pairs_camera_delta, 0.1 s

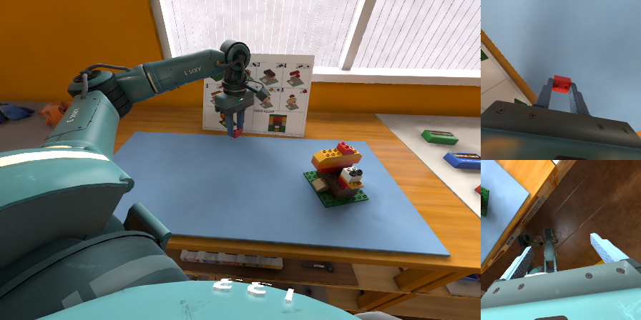R 454 100 61, 0 75 66, 79 40 -46, 110. L -16 -95 573, -1 75 66, -71 46 -53, 30. Base. Head 38 41. Camera 416, 0 -75 -66

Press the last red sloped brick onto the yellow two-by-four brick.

R: position x=+0 y=+0 z=+0 | L: position x=+60 y=+8 z=-29 rotation rx=+0.1 ry=-11.3 rz=-10.6 grip=-30 | base forward=+0 left=+0 turn_left=+0.0 | head pan=-0.1 tilt=+0.0
